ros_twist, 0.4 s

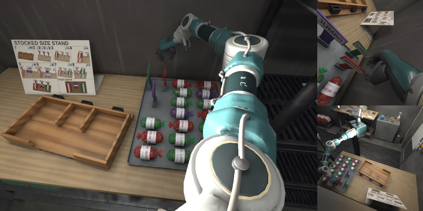R 489 -703 1022, 15 -30 -94, 87 49 -1, 26, tips 15 26 125, 24 68 125, 6 67 125, -10 41 66, -21 39 60. Base. Head -55 48. Camera 98 -72 1475, 38 -54 -75, -82 -57 0

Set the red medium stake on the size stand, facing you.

twist: {linear: {x: -0.033, y: 0.071, z: -0.059}, angular: {x: 0.00, y: 0.00, z: 0.00}}
gripper: {position: 0.026}
thumb: {thumb_x: 0.000, thumb_y: 0.000, thumb_z: 0.000}
index: {index_x: 0.000, index_y: 0.000, index_z: 0.000}
middle: {middle_x: 0.000, middle_y: 0.000, middle_z: 0.000}
ring: {ring_x: 0.000, ring_y: 0.000, ring_z: 0.000}
little: {little_x: 0.000, little_y: 0.000, little_z: 0.000}
cmd_vel: {linear: {x: 0.000, y: 0.000}, angular: {z: 0.000}}
head: {pan: 0.00, tilt: 0.00}
